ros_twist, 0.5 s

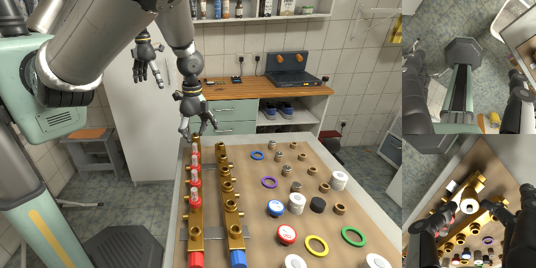R 363 -351 122, 0 1 -100, 100 5 0, 38, tips 0 -28 145, 23 83 143, 0 27 147, -23 86 141. L 408 -47 239, 0 0 -100, 0 -100 0, 126, tips 0 76 145, 23 -74 147, 0 -74 147, -23 -74 147. Base. Camera -34 -788 482, 60 61 -52, 70 -72 -4

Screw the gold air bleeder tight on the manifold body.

right_twist: {linear: {x: 0.000, y: 0.001, z: 0.001}, angular: {x: -0.02, y: -0.01, z: 2.00}}
right_gripper: {position: 0.042}
right_thumb: {thumb_x: 0.000, thumb_y: 0.002, thumb_z: 0.000}
right_index: {index_x: 0.000, index_y: 0.018, index_z: -0.014}
right_middle: {middle_x: 0.000, middle_y: -0.002, middle_z: 0.000}
right_ring: {ring_x: 0.000, ring_y: 0.020, ring_z: -0.015}
left_twist: {linear: {x: 0.000, y: 0.000, z: 0.000}, angular: {x: 0.00, y: 0.00, z: 0.00}}
left_gripper: {position: 0.126}
left_thumb: {thumb_x: 0.000, thumb_y: 0.000, thumb_z: 0.000}
left_index: {index_x: 0.000, index_y: 0.000, index_z: 0.000}
left_middle: {middle_x: 0.000, middle_y: 0.000, middle_z: 0.000}
left_ring: {ring_x: 0.000, ring_y: 0.000, ring_z: 0.000}
cmd_vel: {linear: {x: 0.000, y: 0.000}, angular: {z: 0.000}}
